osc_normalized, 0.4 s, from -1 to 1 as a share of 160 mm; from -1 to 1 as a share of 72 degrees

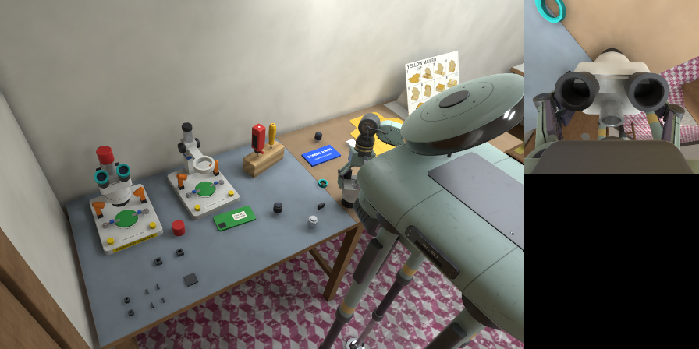R 434 -138 107, -21 14 -97, -55 -84 -1, 102. Base. Camera -163 691 1036, 60 -40 -69, -50 -86 6

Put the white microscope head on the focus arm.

[0.000, -0.001, -0.002, 0.001, 0.004, 0.000, -0.43, 0.000, 0.000, 0.000]
